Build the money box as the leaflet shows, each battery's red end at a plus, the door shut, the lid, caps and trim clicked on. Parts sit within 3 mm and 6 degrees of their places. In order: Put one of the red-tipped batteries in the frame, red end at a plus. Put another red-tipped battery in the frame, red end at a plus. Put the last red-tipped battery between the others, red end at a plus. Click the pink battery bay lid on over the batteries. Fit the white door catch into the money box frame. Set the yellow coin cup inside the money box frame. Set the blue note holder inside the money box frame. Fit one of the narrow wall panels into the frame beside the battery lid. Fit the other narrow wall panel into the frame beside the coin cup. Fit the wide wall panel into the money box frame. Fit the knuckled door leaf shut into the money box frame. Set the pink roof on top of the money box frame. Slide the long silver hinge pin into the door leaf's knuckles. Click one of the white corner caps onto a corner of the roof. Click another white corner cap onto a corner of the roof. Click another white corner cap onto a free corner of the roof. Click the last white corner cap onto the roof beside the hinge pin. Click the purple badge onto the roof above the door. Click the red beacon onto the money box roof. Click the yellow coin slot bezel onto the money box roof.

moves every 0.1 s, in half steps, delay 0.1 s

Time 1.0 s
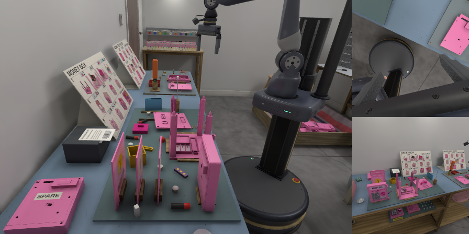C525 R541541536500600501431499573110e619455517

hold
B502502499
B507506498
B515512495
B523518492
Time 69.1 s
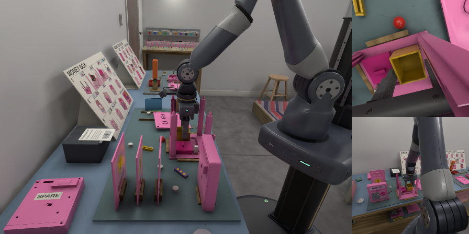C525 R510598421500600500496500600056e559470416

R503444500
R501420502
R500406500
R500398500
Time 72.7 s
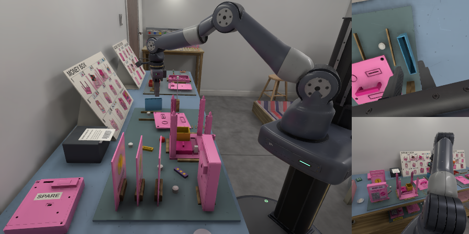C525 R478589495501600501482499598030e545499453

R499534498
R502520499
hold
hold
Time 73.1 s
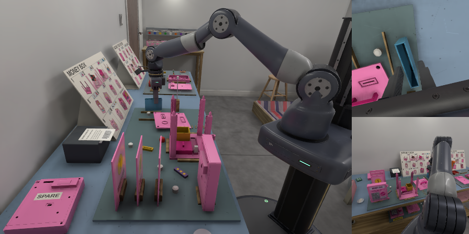C525 R478597495501600501482499598030e543503454

R502498499500500500482
hold
hold
hold
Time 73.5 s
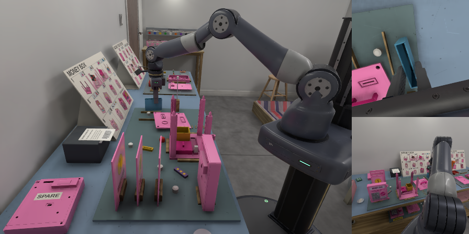C525 R478597495501600501482499598016e543504454

hold
R502498499500500500496
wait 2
R502470499
R502438496500502500500
R509412483500510500500
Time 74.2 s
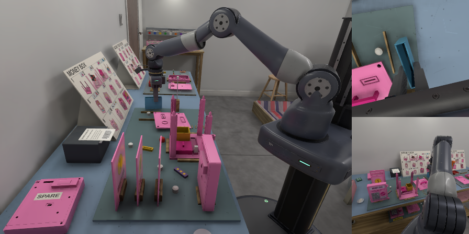C525 R478593495501600501482499598015e543503454

R517408467500518500500
R529418445500532500500
R538438425500544500500
R545456410500552500500
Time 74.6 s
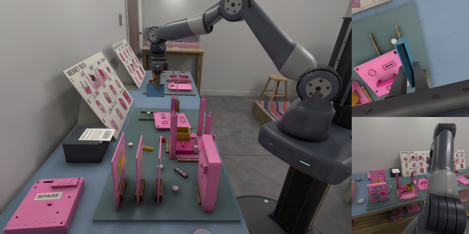C525 R482575486500600501501499600015e549489448

R548470405499554498500
R549476402499556498500
R547478404500556500500
R547478404498556501500
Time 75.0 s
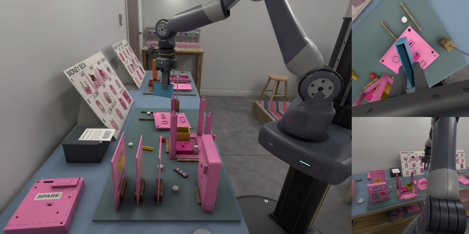C525 R492569465501600501541499591015e560474435

R549476402498558501500
R549476402499558498500
R548478405499556498500
R547476404499556498500
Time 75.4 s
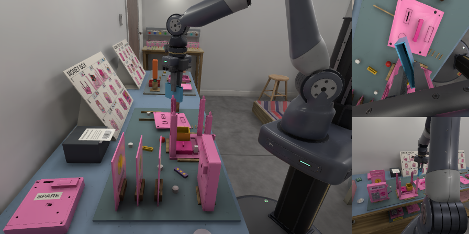C525 R502564444500600501575499566015e571464424

R549476402500558500500
R547482404500558500500
R545490408497554500500
R540516417497548500500
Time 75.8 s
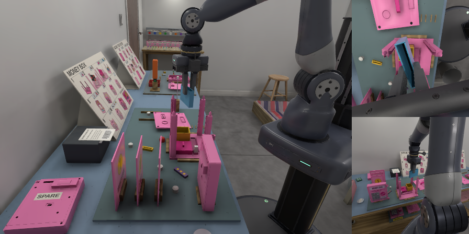C525 R513560423500600501596500528015e583457415

R532548433500540500500
R520572460500526500500
R508584481497512500500
R502588496497504500500
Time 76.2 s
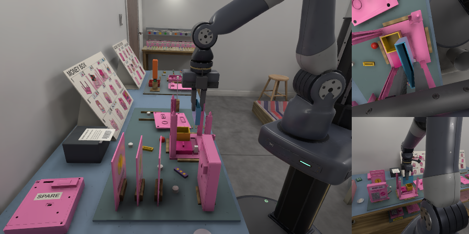C525 R519571410500600501600500504015e584457411

R502586499
R501572502
R501554502
R501530502
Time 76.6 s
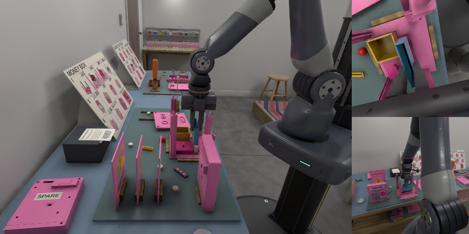C525 R519589410500600500600500503015e571463411

hold
hold
hold
hold
hold
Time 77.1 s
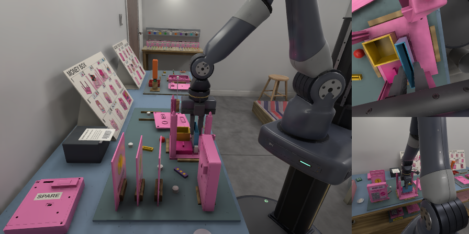C525 R519591410500600500600500503015e568464411

hold
R500500500
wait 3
R501506502
R501514502
R501518502
R501516502
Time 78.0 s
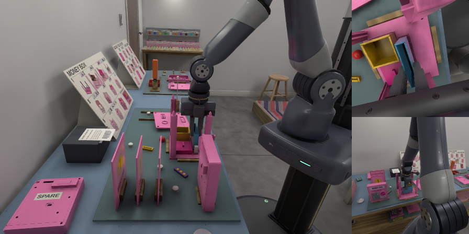C525 R519593410500600500600500503015e567465411

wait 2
R500500500
hold
R500500500500500500510
R500500500501500502507
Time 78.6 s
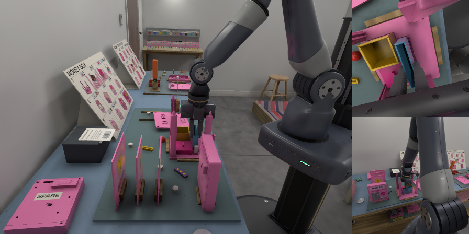C525 R519595410500600500600500503015e565466411

hold
R501498502500500500500
hold
hold
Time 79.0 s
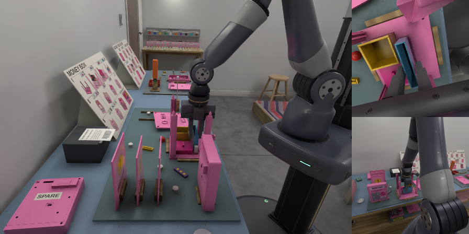C525 R519595410500600500600500503022e565466411

R502500499
hold
hold
R500474500500500500503
R500446500
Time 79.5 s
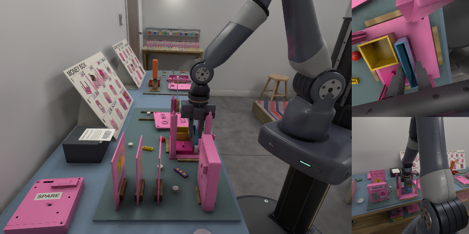C525 R519595410500600500600500503022e565466411

R499422498
R498410494
R490406477
R481414459500500500492
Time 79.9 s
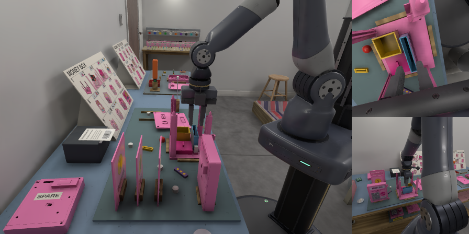C525 R518579410500600500600500503025e577460411

R469434440
R461454426
R458472416500500500500
R456480413500500503500
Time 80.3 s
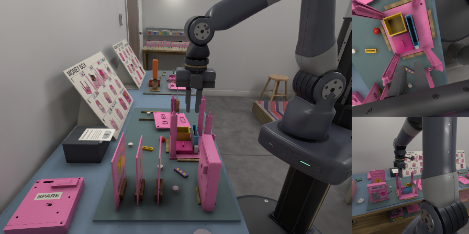C525 R512564397500600501600500503017e581458407

R456484413
R456484410
R458484412
R457484414500500503500
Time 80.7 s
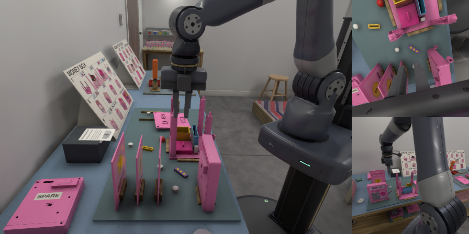C525 R502560377498600501600501503017e574462399

R457486414
R460490418
R473510445
R485526474
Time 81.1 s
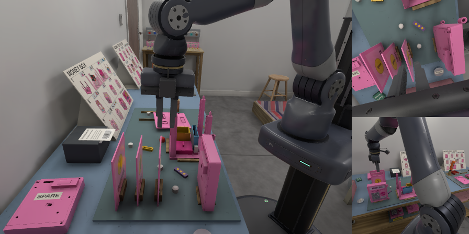C525 R493558358498600501600502503017e566468390

R494520492
R500506500
hold
hold
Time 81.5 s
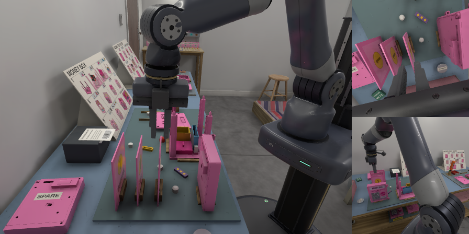C525 R491562355497600501600503503017e563471387

hold
hold
R502498503
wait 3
R501518502
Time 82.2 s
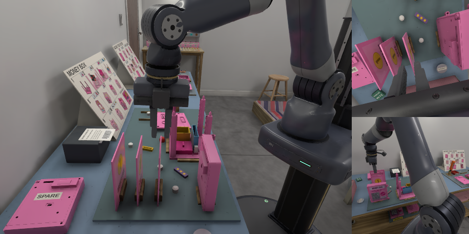C525 R491561355497600501600503503017e564471388

R501538502
R500546503
R500542503
R501538502
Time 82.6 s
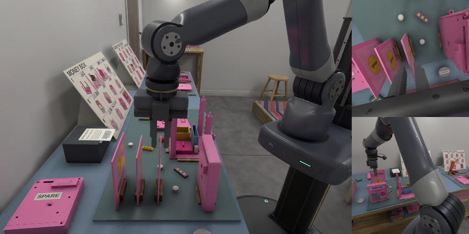C525 R491569355497600501600503503017e561473387

R503532500
R501518502
R501504502
hold
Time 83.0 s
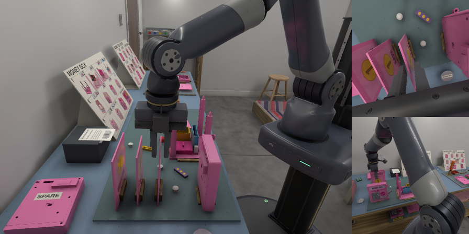C525 R491575355497600501600503503017e559475386

R501498502498500501483
hold
R501498502500500500500
hold
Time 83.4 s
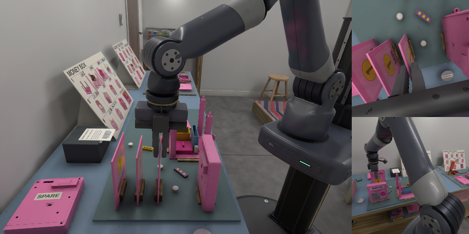C525 R491575355497600500600503503004e559475386

hold
hold
R502472503
R504440505500498500500
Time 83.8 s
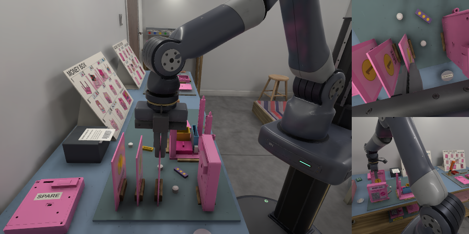C525 R491575355497600501600503503002e559475386

R507414510500490500500
R512402519500480500500
R520402535500464500500
R529410548502448499500
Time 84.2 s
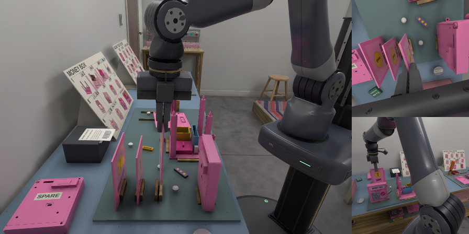C525 R493556358497600500599503514002e565469389

R534424557500438497500
R536438560500434497500
R537444562502432499500
R537446562502430499500
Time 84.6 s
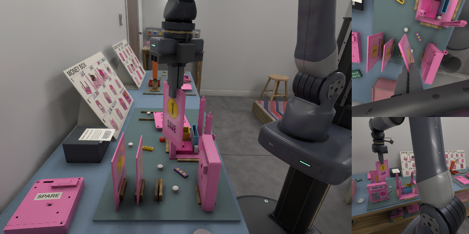C525 R500541370498600500582502558002e576461397

R535448562502432499500
R535446562502432499500
R536448563502432499500
R536454563502432499500
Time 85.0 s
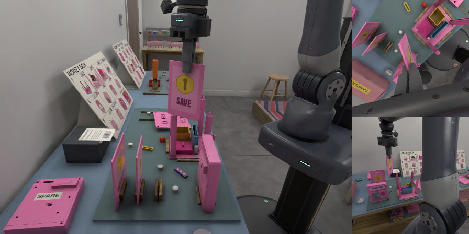C525 R508529384499600500542501591002e587456404

R533488556502438499500
R526522548502446499500
R516542531502466499500
R507544512500486500500
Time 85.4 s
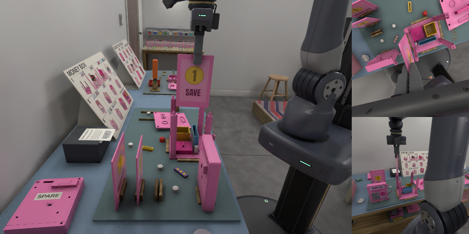C525 R514529395500600501501499600002e595454408

R502528503
hold
hold
hold
hold
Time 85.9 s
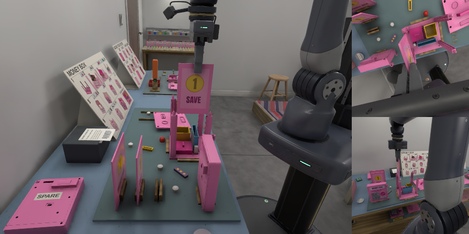C525 R514534396500600500498500600002e595454409

hold
R499500498
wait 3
R500502500
R500506500501500502500
R500512500
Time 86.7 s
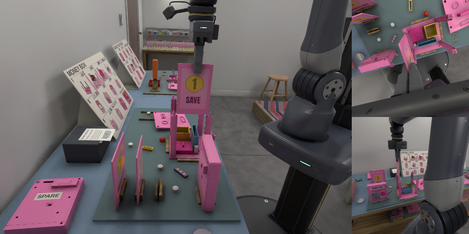C525 R514534396500600500498500600002e595454408

R500514500
R500516500
R500516500
hold
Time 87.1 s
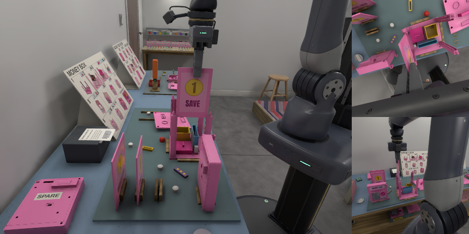C525 R514537395500600501498499600002e594454408

R501502502
hold
hold
R500524500
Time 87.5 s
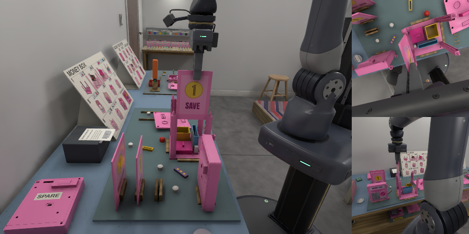C525 R514538395499600501498499600002e594454408

R500550500
R500568500
R501576502
R501580502
